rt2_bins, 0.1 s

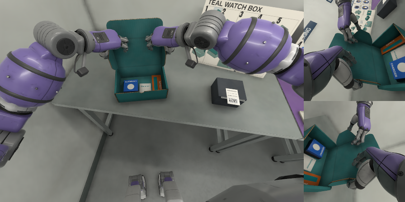R 535 -81 1050, 55 -1 -84, 35 91 22, 49, tips 15 15 124, 23 78 125, 6 79 124, -10 40 64. L 536 95 1049, 55 1 -84, -34 91 -22, 57, tips 15 -11 124, 24 -82 126, 6 -82 125, -10 -40 66. Base. Head -6 60. Camera 103 -7 1388, 49 -5 -87, -10 -99 0

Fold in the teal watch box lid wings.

0 128 130 128 128 128 128 102 128 127 128 128 128 128 128 128 128 128 128 128 127 126 128 128 128 128 114 128 128 128 128 128 128 128 128 128 128 128 128 128 128 128 128 128
